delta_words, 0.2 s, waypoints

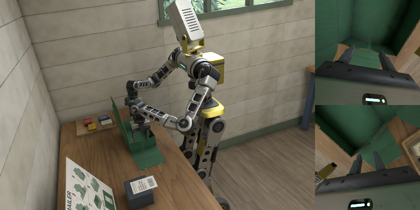R -244 785 1435, -7 99 -13, -99 -5 14, 33. L -181 805 1163, -6 100 -2, 93 6 36, 71. Base. Camera 892, -5 45 89, 99 10 0

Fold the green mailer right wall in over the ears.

R left 19 down 5 away 20 cw 9 close 6 L right 3 down 14 away 1 tipright 1 open 2 B500500500
